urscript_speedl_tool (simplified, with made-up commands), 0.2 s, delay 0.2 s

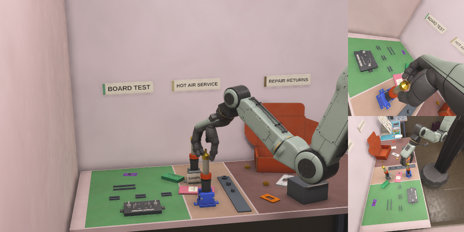R 101 539 1586, -3 100 2, -62 -4 78, 40, tips 20 27 148, 31 85 150, 8 87 149, -13 49 77. Camera 733, -1 24 97, 100 2 0

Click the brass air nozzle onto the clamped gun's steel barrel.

speedl(in_tool([-0.011, -0.011, -0.128, -0.19, -0.02, 0.00]), a=5)
rq_move(123)
set_thumb([-0.001, -0.028, 0.000])
set_index([0.000, 0.025, -0.001])
set_middle([0.000, 0.024, 0.000])
set_ring([0.000, 0.000, 0.000])
